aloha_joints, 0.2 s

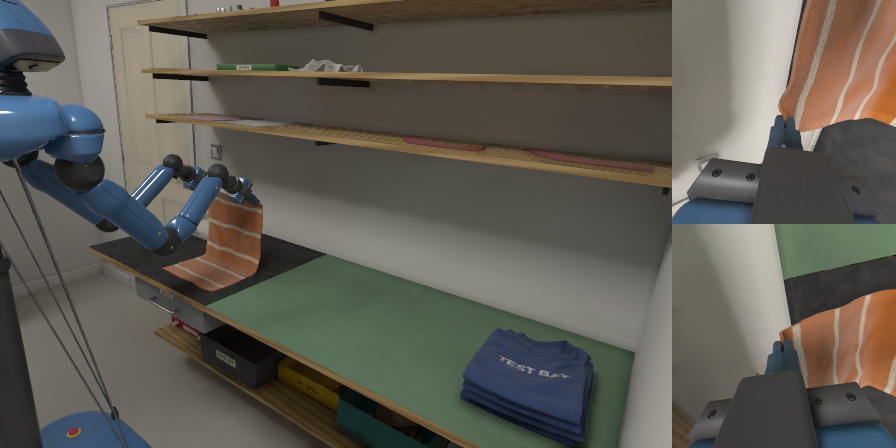R joints -9 36 96 -7 -80 97, 755 -140 309, 79 -1 -61, -61 0 -79, 3. L joints -9 36 96 -7 -80 -84, 755 141 310, 80 0 -60, -60 0 -80, 3. Torso joints 667. Base. Camera -416 -1416 758, 77 57 -30, 60 -80 4
[-0.149, 0.628, 1.682, -0.122, -1.394, -1.464, 0.03, -0.153, 0.628, 1.677, -0.128, -1.395, 1.689, 0.03, 0.667, 0.000, 0.000, 0.000]

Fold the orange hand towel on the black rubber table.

[-0.154, 0.595, 1.743, -0.126, -1.427, -1.464, 0.02, -0.156, 0.597, 1.740, -0.130, -1.430, 1.688, 0.00, 0.667, 0.015, 0.000, -0.001]
